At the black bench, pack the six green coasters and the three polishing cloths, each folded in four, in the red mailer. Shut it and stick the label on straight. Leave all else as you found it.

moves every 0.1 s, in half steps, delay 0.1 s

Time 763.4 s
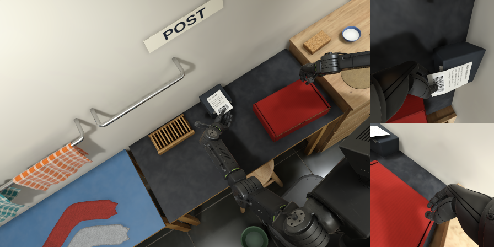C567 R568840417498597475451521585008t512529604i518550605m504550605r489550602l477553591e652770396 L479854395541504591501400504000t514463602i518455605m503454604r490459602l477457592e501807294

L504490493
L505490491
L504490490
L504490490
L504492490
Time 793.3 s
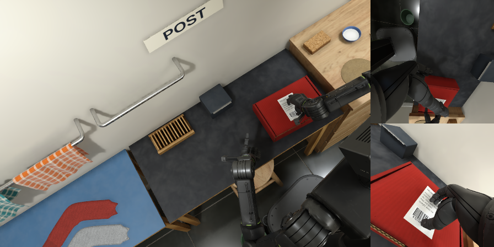C567 R555851391499600500454499589046t513511605i518568605m503571606r489568602l476570592e636789394 L504828348516527595490405529081t512510603i518412605m503410605r489410602l476413586e508819244

R479500503t500494500i500506500m500505500r500506500l501503500
R479502503t500498500i500502500m500501500r500501500l500501500
R480506501t500494500i500507500m500506500r500506500l500504499
R482510503t500498500i500502500m500501500r500502500l500502500
R485512503t500493500i500506500m500506500r500507500l500506498
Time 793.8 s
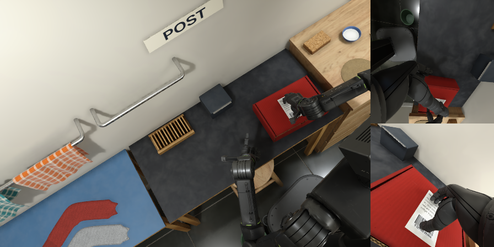C567 R550852392499600500454499589057t512505605i518574605m503574605r489574602l477575592e633791394 L504828348516527595490405529081t512510603i518412605m503410605r489410602l476413586e508819244

R487510502t500490500i500507500m500510500r500509500l500508496
R493506499i500507500r500509500l500507497
Ri500505500l499505498
Rm500505500
hold
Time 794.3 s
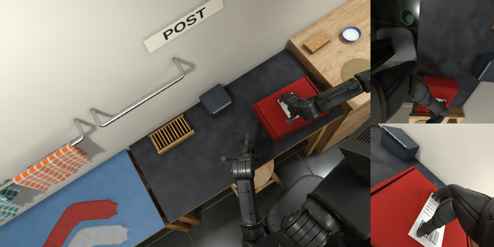C567 R548853393498600501454499589077t512494605i518584605m503583605r489586603l477583588e630792394 L504828348516527595490405529081t512510603i518412605m503410605r489410602l476413586e508819244

Rm500504500
Rm501504500
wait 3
R501504498m500502500
R501508498
R501512498
R501514498
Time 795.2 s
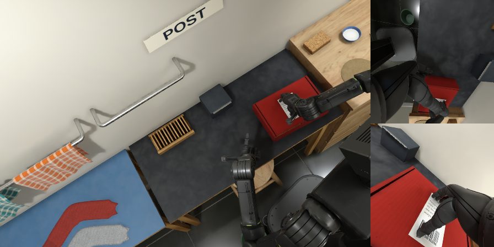C567 R548853393498600501455498589079t512494604i518585606m503586605r489586603l476585588e630793394 L504828348516527595490405529081t512510603i518412605m503410605r489410602l476413586e508819244

R503516500m500501501
R503518500
R503522500
R503524500494500498500m501501502
R502500501496500499500m501500502
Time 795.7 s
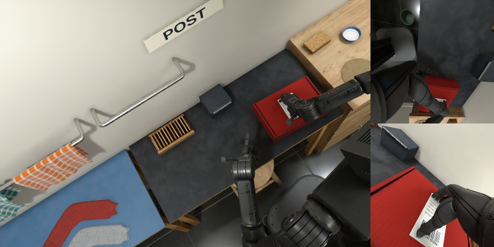C567 R548854393497600503455496589080t512493604i518585606m503586604r489586603l476585588e630793393 L504828347516527595490405528081t512510603i518412605m503410605r489410602l476413586e508818245

Rm501500503
hold
hold
hold
hold
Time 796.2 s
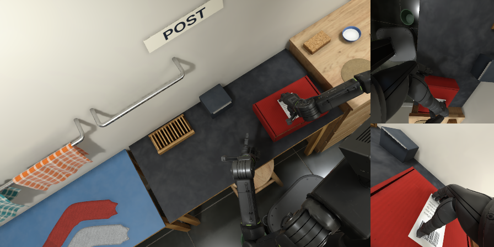C567 R547853393497600502455497589079t512493604i518585605m503584606r489586603l476585588e630793394 L504828348516527595490405529081t512510603i518412605m503410605r489410602l476412586e507819245

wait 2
Rm501502500
R503504497495500496500
R503496497494500498500m501502499
R501490498494500498500
R503484500
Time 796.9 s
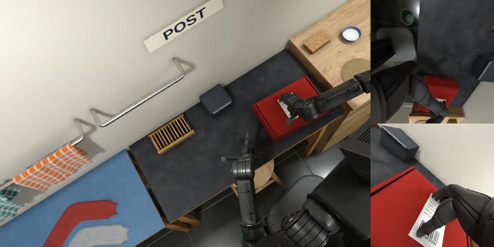C567 R548853393498600501455498589080t512493604i518585605m504586606r489586603l476585588e630793394 L504828348516527595490405529081t512510603i518412605m503410605r489410602l476413586e507819245

R507482501496500499500m499499500
R516484503
R523490510
R531494513
R534500516
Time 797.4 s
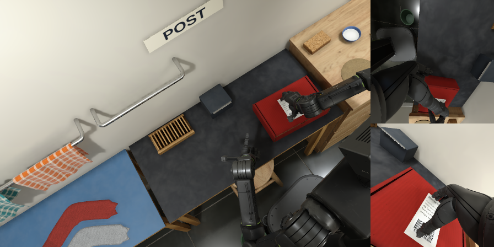C567 R550850394499600498455501589079t512493604i518585605m503586605r489586603l476585588e633791395 L504828348516527595490405529081t512510603i518412605m503410605r489410602l476412586e508819244

R534504513
R529508512
R526510512
R522512508
R518510507
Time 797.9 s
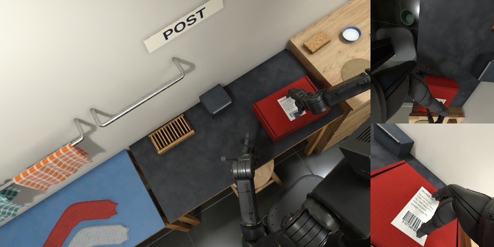C567 R556851397499600498455501589079t512493604i518585605m503586605r489586603l476585588e639787395 L504828348516527595490405529081t512510603i518412605m503410605r489410602l476412586e508819244

R513508503
hold
hold
hold
hold
Rm500499500
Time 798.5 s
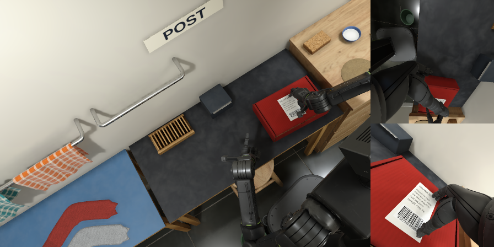C567 R559853398499600498455501589079t512493604i518585605m503585605r489586603l476585588e641787394 L504828348516527595490405529081t512510603i518412605m503410605r489410602l476412586e508819244

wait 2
R501500498
R501504498
R501508498
R501510498
R501514498
R501516498
R501518498
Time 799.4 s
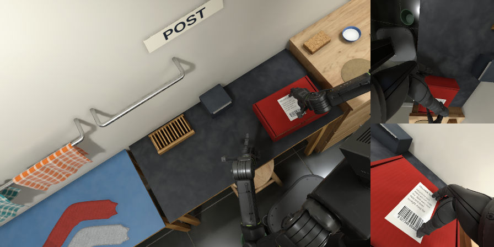C567 R559853398498600499455500589079t512493604i518585605m503585604r489586603l476585588e641787394 L504828348516527595490405528081t512510603i518412605m503410605r489410602l476413586e508818244

R501520498
R500500500498500499500
Rm501499503
R502498501496500499500
hold
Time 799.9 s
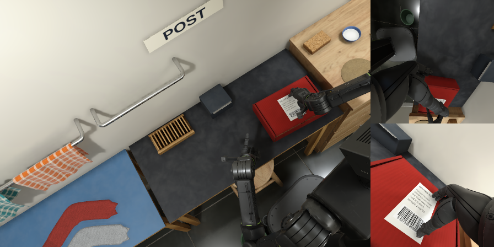C567 R558853398498600501455498589078t512493604i518585605m503584605r489586603l476585588e641787394 L504828348516527595490405529081t512510603i518412605m503410605r489410602l476413586e508819245

Rm500502501
R501504496
hold
hold
Rm501502500
hold
R501504498
Rm500502500
hold
Rm500502499
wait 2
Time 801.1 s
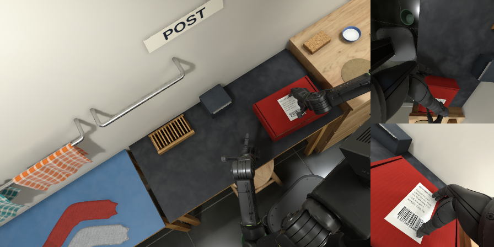C567 R559853398498600500455499589079t512493604i518585605m503585605r489586603l476585588e641787394 L504828348516527595490405529081t512510603i518412605m503410605r489410602l476412586e508819244

hold
hold
hold
Rm501502501
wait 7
Rm500503500
hold
hold
R501504498
hold
R501504498500498500500
R501504498502498501500
R501506498502500501500
R503506497502500501500
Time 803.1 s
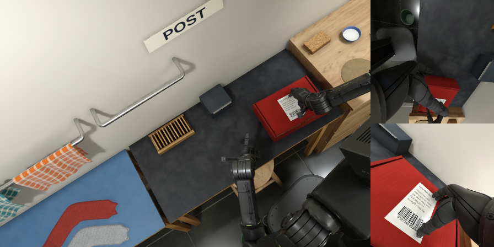C567 R559853398498600501455498589079t512493604i518585605m503585605r489586603l476585588e641787394 L504828348516527595490405529081t512510603i518412605m503410605r489410602l476412586e508819244

R503506497504500501500
hold
R501504498502500501500
hold
Rm500501501
R500504500500500500500
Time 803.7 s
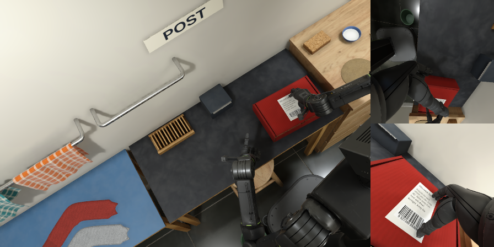C567 R559854398496600503455495589080t512493604i518585605m504586605r489586603l476585588e642788393 L504828348516527595490405529081t512510603i518412605m503410605r489410602l476412586e508819244

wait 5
Rm499501500
Rt501501500
R501508498
hold
R501510498m500501500
hold
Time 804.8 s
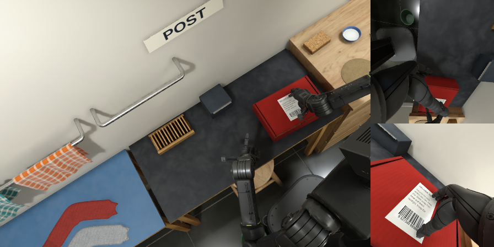C567 R559854398496600504455495589080t512493604i518585605m503586605r489586603l476585588e642788393 L504828348516527595490405529081t512510603i518412605m503410605r489410602l476413586e508819245

hold
hold
R501512498t501502501m500500501
hold
R501510498
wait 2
Rt502502501
hold
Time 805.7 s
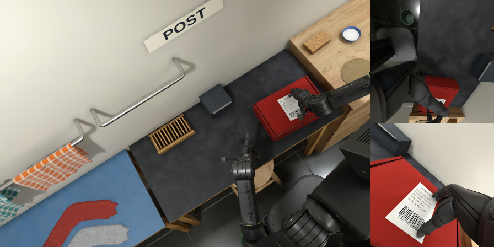C567 R559854398496600504455495589080t512493604i518585605m503586605r489586603l476585588e641788393 L504828348516527595490405528081t512510603i518412605m503410605r489410602l476413586e508819245

Rm501499501
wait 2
Rt500506502i500497501m500497501
Rt500508502i500496501
R500498500500500500500t500506502
R503490500t501503501i499500500m500499501
R503478503t501498499i500505498m500502500r501503500l500502499
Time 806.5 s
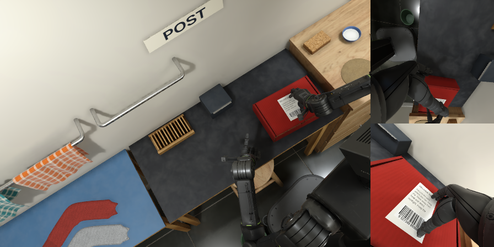C567 R559854398496600504455495589076t512495605i518582606m503585605r489586603l476585588e641788393 L504828348516527595490405529081t512510603i518412605m503410605r489410602l476412586e508819245

R504460501t500494498i500507498m500505499l500503498
R507446501499500502500r500503500l500503498
R511444502499500504500t500496499m500502500
R520448507498500506500
R532454512499500507500
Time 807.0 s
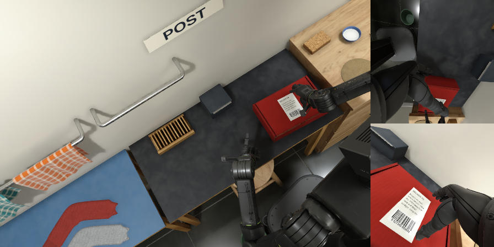C567 R560845399495600503455495589081t512490603i518589604m503589605r489590602l477585587e644784394 L504828348516527595490405529081t512510603i518412605m503410605r489410602l476413586e508819244

R542456518499500510500
R554460520501500511500
R561462524498502511500
R566464525499502510500
R570464526499502510500
